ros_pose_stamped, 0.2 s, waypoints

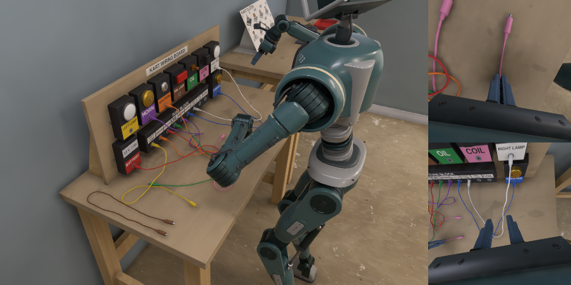R 440 -365 278, 50 13 -86, 24 -97 0, 28. L 317 -9 18, 8 -32 -95, -97 -25 0, 3. Base. Camera -104 1018 882, 39 -71 -59, -88 -48 -1
right_pose: {position: {x: 0.4402, y: -0.3655, z: 0.2785}, orientation: {x: -0.957, y: -0.117, z: -0.265, w: 0.033}}
right_gripper: {position: 0.0283}
left_pose: {position: {x: 0.3172, y: -0.0088, z: 0.0177}, orientation: {x: 0.778, y: -0.606, z: 0.129, w: 0.102}}
left_gripper: {position: 0.0028}
base: {forward: 0.0000, left: 0.0000, turn_left: 0.000}

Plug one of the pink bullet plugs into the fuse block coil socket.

right_pose: {position: {x: 0.4401, y: -0.3658, z: 0.2783}, orientation: {x: -0.956, y: -0.117, z: -0.266, w: 0.033}}
left_pose: {position: {x: 0.3172, y: -0.0089, z: 0.0177}, orientation: {x: 0.778, y: -0.606, z: 0.129, w: 0.102}}
left_gripper: {position: 0.0270}
base: {forward: 0.0001, left: 0.0000, turn_left: 0.000}
